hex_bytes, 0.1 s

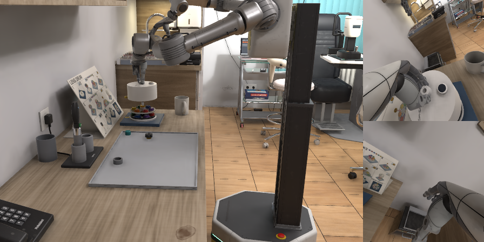R -118 195 2150, 0 100 0, -96 0 27, 104, tips 9 -10 133, 25 112 135, 7 113 135, -11 113 131. L -199 360 1830, 2 100 1, 28 1 -96, 20, tips 15 -31 134, 26 -67 135, 6 -67 135, -11 -47 60. Base. Camera 574, 0 30 95, 100 -1 0

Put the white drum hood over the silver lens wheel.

8008008008008008000008008008008008008008008008008008008007FB80188F800800800F17800800800800800800800800800800800800800800800
